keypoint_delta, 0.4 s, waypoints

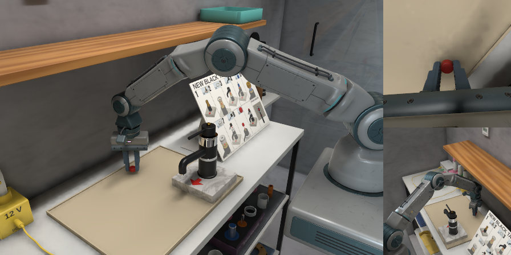R -192 544 850, 0 100 1, -100 0 -3, 20. Base. Camera 1378, 0 43 90, 100 0 0

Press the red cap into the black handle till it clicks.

R571419481489499500510499500 B500500500
